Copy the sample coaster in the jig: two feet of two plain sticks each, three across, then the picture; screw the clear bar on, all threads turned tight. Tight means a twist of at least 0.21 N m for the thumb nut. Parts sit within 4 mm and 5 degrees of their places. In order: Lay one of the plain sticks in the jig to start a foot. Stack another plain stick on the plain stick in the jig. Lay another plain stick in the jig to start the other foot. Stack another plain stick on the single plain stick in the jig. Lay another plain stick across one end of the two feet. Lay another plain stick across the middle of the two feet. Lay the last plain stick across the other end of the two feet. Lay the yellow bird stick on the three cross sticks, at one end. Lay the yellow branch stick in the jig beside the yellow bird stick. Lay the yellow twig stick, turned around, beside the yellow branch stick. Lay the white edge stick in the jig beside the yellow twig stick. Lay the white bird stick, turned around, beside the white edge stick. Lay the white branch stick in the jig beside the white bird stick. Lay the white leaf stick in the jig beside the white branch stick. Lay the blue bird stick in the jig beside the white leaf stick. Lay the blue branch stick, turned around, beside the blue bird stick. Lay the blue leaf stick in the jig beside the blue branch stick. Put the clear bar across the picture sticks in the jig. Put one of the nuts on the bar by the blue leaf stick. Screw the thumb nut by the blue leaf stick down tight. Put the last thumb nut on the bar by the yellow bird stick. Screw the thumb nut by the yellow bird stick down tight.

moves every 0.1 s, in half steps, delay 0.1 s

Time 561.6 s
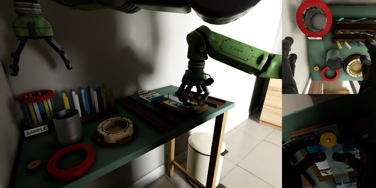C519 R549562389497600508405500467026t519478631i518520631m482513631r482487631e619521355 L418515368491598515584500554126t518574646i518426647m482426647r482574647e491473325

Rm500495500r500506500
Rm500495500
Rt500506498i500494498m500495497r500505497
Rt500513494i500484492m500487490r500513490
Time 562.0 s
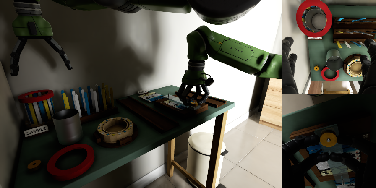C519 R549562389497600508405500467026t519478631i518520630m482508631r482494631e619521355 L418515368491598515584500554126t518574646i518426647m482426647r482574647e491473325

Rt500518490i500476486m500479483r500521482
R503498499t500518489i500475484m500478482r500522481
Rt499518490i500474484m500478484r500523483
hold
hold
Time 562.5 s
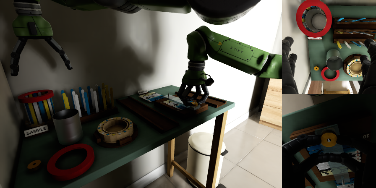C519 R549562389497600508405500468020t519483630i518518630m482506629r482495629e619522355 L418515368491598515584500554126t518574646i518426647m482426647r482574647e491473325

R504498501500514500500m500477483
R507498500500538500500
R511498502500558500500
R512498501500564500500
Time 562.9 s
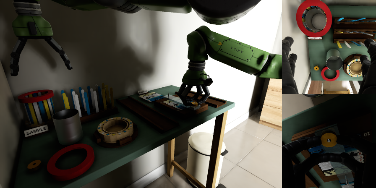C519 R550562389499600508402500479019t517483630i518518630m482506629r482496630e619522355 L418515368491598515584500554126t518574646i518426647m482426647r482574647e491473325

R510498500500552500500
R506498499502528501500
hold
hold
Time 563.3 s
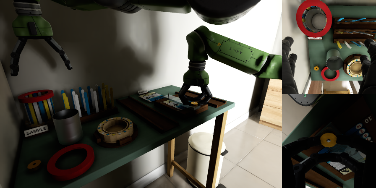C519 R551562389502600509401500513019t517482631i518518630m482506629r482496630e619522355 L418515368491598515584500554126t518574646i518426647m482426647r482574647e491473325

hold
Rt501510495i500486493m500487492r500513492
Rt500501500i500499500m500499500r500501500
R503498499t500499500i500501500m500501500r500499500
Rt500499499i500501500m500501500r500499500
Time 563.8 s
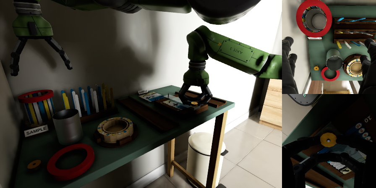C519 R551562389501600509401500513022t517481632i518519630m482506630r482495631e619522355 L418515368491598515584500554126t518574646i518426647m482426647r482574647e491473325

Rt500498499i500501500m500501499r500499499
Rt500498499i500502499m500502499r500498499
Rt500492501i500508500m500512500r500488500
Rt501494500i500509500m500514501r500485500
Rt501497500i500505501
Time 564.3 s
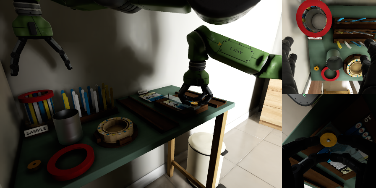C519 R551562389501600509401500514027t517479631i518521630m482509630r482493630e619522355 L418515368491598515584500554126t518574646i518426647m482426647r482574647e491473325

Rt501501499i500499500
Rt501504499i500496500m500503500
Ri500495500
R500498500500486500500
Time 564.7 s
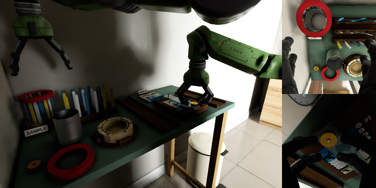C519 R551562389501600509401500514035t518475631i518526631m482522631r482478630e619522355 L418515368491598515584500554126t518574646i518426647m482426647r482574647e491473325

R496496499500462500500
R494496498500442500500
R494496498500436500500
R494498498500436500500
